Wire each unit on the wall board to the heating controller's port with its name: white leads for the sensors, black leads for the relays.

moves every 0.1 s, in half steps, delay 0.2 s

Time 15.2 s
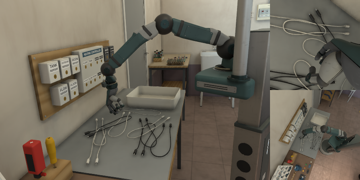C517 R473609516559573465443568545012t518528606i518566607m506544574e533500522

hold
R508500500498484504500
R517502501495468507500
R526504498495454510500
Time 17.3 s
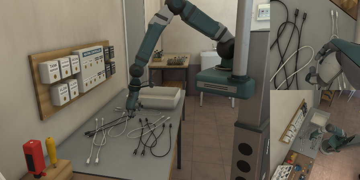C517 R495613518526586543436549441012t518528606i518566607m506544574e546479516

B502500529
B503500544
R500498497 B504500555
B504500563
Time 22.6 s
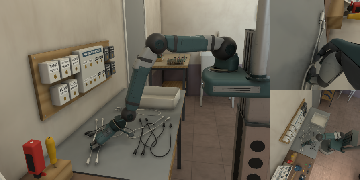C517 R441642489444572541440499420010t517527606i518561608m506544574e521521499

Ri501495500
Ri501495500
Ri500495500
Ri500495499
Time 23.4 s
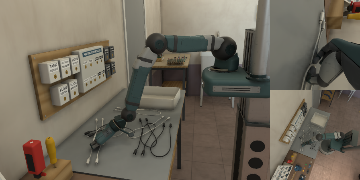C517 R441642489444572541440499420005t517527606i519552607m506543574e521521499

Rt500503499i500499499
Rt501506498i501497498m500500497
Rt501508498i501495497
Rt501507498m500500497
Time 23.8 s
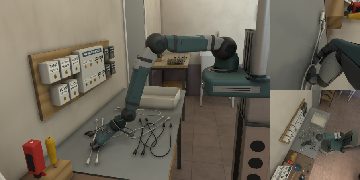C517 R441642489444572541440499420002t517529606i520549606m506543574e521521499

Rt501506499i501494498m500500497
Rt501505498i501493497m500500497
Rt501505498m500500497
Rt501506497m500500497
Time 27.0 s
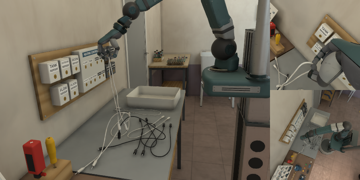C517 R466533487500599485400500504000t517535606i520547607m506545563e577452510

hold
hold
hold
hold
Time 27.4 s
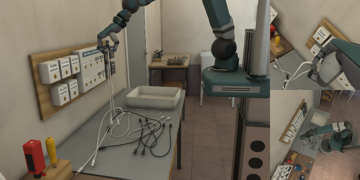C517 R466529487500599485400500504000t517535606i520547607m506545563e579451511

hold
hold
hold
hold
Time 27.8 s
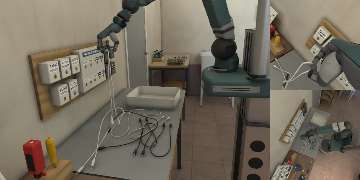C517 R466529487500599485400500504000t517535606i520547607m506545563e579451511

hold
hold
hold
hold
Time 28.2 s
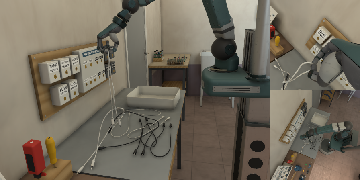C517 R466529487500599485400500504000t517535606i520547607m506545563e579451511

hold
hold
hold
hold
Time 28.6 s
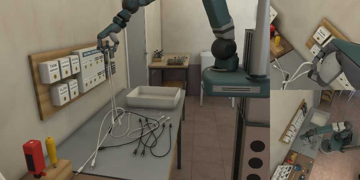C517 R466529487500599485400500504000t517535606i520547607m506545563e579451511

R498446518500504500500
R494412538499508501500
R495486545500510503500
R494570546500508500500
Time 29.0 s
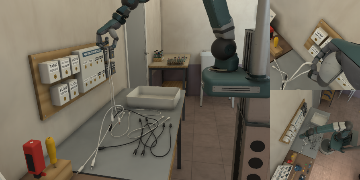C517 R466522490499599485400500506000t517535606i520547607m506545563e580451511

R491516546501508499500
R492426548500510500500
R499472547500510500500
R497562544500508500500t501505498i501495497
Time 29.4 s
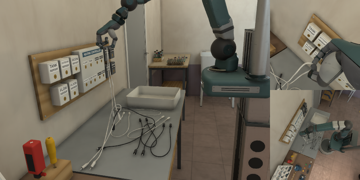C517 R464523499498599485401500513000t517535606i520547607m506545563e580451513

R488518538500506500500t501506497i501495496
R491422532500506500500i501494496
R503442527500504500500t501507496i501493495
R505522520500504500500t501505498i501495497
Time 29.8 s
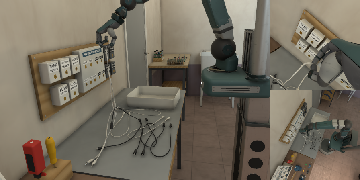C517 R462521508497599485402500519000t517535606i520547607m506545563e579451514

R495546510t501506497i501495496
Ri501494496
R504500502i501495496
R504498502t501503498i501497497
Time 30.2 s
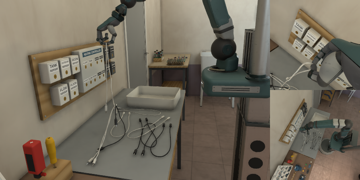C517 R462522511497599485402500521000t517535606i520547607m506545563e580451515

Ri501497498m500500501
Ri500497498
hold
Rm500500501
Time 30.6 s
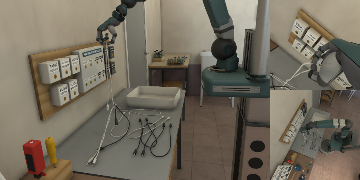C517 R463522511497599485402500521000t517535606i521547607m506545563e580451515

hold
Rm500500501
hold
hold
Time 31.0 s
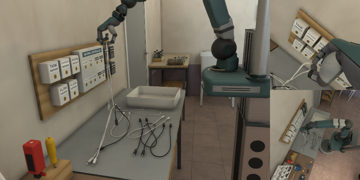C517 R463522511497599485402500521000t517535606i520548607m506545564e580451515

hold
hold
hold
hold
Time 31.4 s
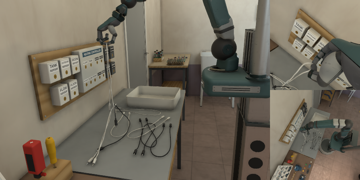C517 R463522511497599485402500521000t517535606i520548607m506545565e580451515

hold
hold
hold
hold
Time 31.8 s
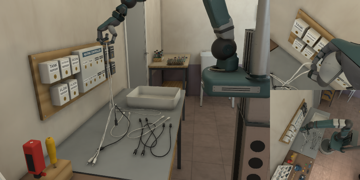C517 R463522511497599485402500521000t517535606i520548607m506545565e580451515

hold
hold
hold
hold
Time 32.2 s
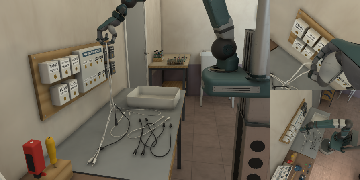C517 R463522511497599485402500521000t517535606i520548607m506545565e580451515

hold
hold
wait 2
R494526503
R486556505
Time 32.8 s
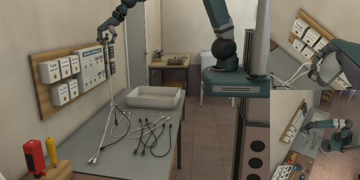C517 R463522511497599485402500521000t517535606i520548607m506545565e580451515

R478580506
R477590507500502500500
R478596509
R478596509500502500500t501504498i501496497
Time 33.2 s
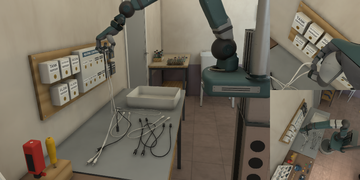C517 R459537512497599486402500521000t517535606i520548607m506545565e572454515

R473590509i501495497m500500499
R466582507t501505498
R460570507m500500498
R454558506
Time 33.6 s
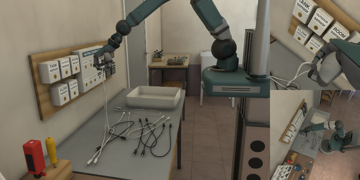C517 R453557514497599486403500522000t517535606i520548607m506545564e559460516

R449552506499502501500
R450540505
R460500498t501506497i501494496
R476458489501498501500t501505497i501495496
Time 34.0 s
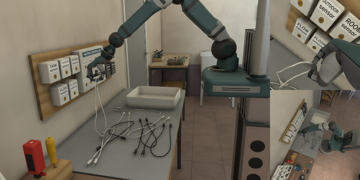C517 R443567515497599485403501523000t517535606i520548607m506545563e550467517

R488432484501496501500t501503499i501497498
R495424483500496500500m500500501
R500420479500496500500i500497498m500500502
R504420478
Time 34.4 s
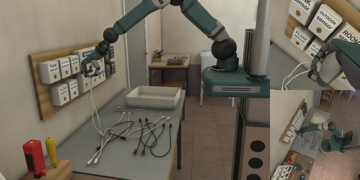C517 R438558512497599486402500521000t517535606i521548607m506545563e548469516

R507434480500498500500
R503452486500498500500
R502476493
hold
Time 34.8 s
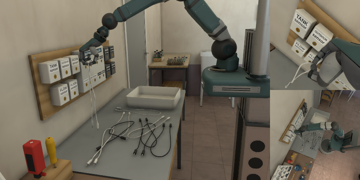C517 R439543508497599485402500519000t517535606i520548607m507544564e553464515

hold
hold
R500500500m500500501
hold
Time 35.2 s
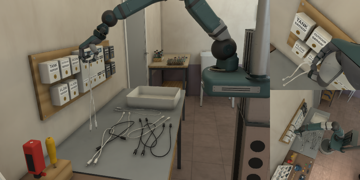C517 R439541508497599485402500519000t517535606i520548607m507544564e554463514

hold
hold
hold
hold
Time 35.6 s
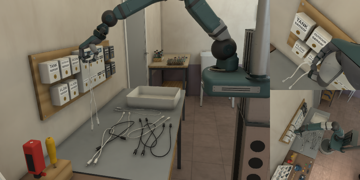C517 R439541508497599485402500519000t517535606i520548607m507544565e554463514

hold
hold
hold
R493500495508488500500
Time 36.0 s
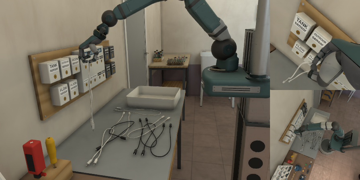C517 R439541508497599485402500519000t517535606i520548607m507544565e554463514

R488502490517476501500
R481504485524464503500
R477504480531456504500
R476506479535450506500t501503498
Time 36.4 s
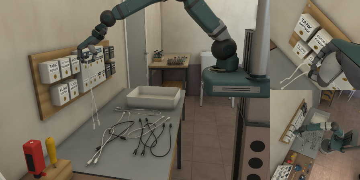C517 R438542507498600493400498507000t517535606i520548607m507544565e553464514

R477510480535450506500t501504498i501495497m500500499
R479526492534456504500t501505498
R485544508529464506500t501506497i501494496m500501498
R496562528520480504500t501505498i501495497
